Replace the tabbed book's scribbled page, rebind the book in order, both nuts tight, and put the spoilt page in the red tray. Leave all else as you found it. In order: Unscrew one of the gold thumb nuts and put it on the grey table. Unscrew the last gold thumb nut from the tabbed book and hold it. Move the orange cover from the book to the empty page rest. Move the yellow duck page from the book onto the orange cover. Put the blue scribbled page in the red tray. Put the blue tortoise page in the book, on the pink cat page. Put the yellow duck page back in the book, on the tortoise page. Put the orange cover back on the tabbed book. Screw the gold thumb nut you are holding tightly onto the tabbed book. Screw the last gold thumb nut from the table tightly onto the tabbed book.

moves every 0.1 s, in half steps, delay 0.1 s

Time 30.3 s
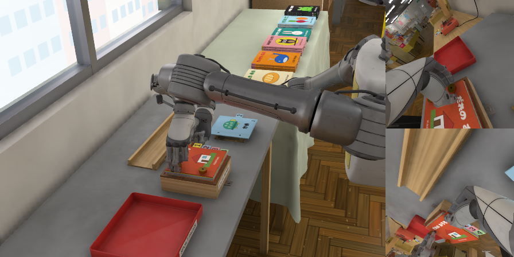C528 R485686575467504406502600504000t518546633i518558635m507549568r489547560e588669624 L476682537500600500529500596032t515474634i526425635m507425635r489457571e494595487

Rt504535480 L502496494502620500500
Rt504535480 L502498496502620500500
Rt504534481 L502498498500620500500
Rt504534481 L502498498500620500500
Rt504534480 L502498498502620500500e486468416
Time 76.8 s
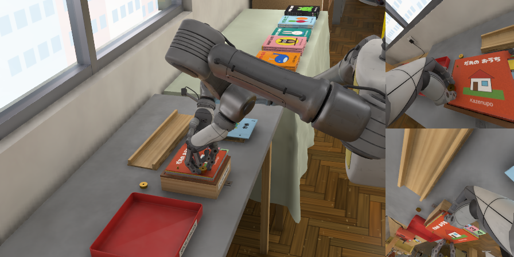C528 R485686575467504406502600504000t518546633i518558635m507549568r489547560e588669624 L495682531500600500588500548016t516466634i526434635m507433634r489455561e496579482

Rt502534481 L502498498500374500500t501485496
Rt502534481 L502498498500374500500t501486496e490560512
Rt502534481 L502498498500372500500t501486496
Rt502534482 L502498498500372500500t500486496
Rt502534482 L502498498502372498500t500486496
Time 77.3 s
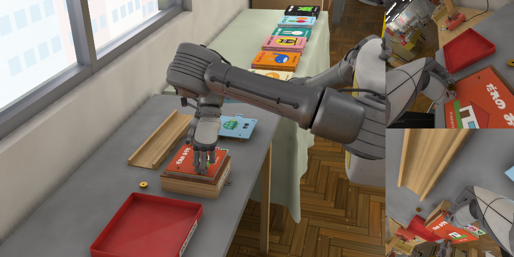C528 R485686575467504406502600504000t518546633i518558635m507549568r489547560e588669624 L495682531499600500496500600016t516466634i526434635m507433634r489453560e493593483

Rt502534481 L502498496502372498500t500486496e474544454
Rt502534481 L502498496502372498500t500486496
Rt502534481 L502498498500374500500t500486496
Rt502534481 L500498498502374500500t500486496
Rt502534482 L502498498502372498500t500486496
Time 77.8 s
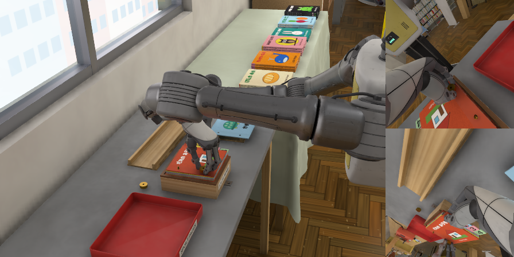C528 R485686575467504406502600504000t518546633i518558635m507549568r489547560e588669624 L495682531499600499409499541016t516465634i526433635m507433634r489453560e486600465

Rt502534482 L502498498502372498500t500487496
Rt502534481 L502498498502372498500t500487496
Rt502534481 L502498498504372500500t500486496e497478390
Rt502534481 L502498498504372500500t500486496
Rt502534482 L502496498504378500500t500492498i499504499m500504499
